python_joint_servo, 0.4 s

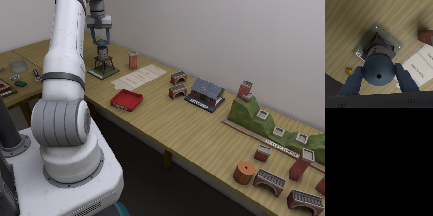R joints -62 48 64 0 69 -2, 382 599 971, 0 0 -100, 90 -43 1, 56. Torso joints 482. Base. Camera 24 -453 1430, 46 63 -63, 84 -55 6
arm.servo_j([-1.080, 0.832, 1.111, -0.006, 1.199, -0.040])
arm.gripper.move(0.056)
torso.move(0.482)
base.move(0.000, 0.000, 0.000)

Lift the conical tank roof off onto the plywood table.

arm.servo_j([-1.088, 0.713, 1.241, -0.006, 1.190, -0.032])
arm.gripper.move(0.047)
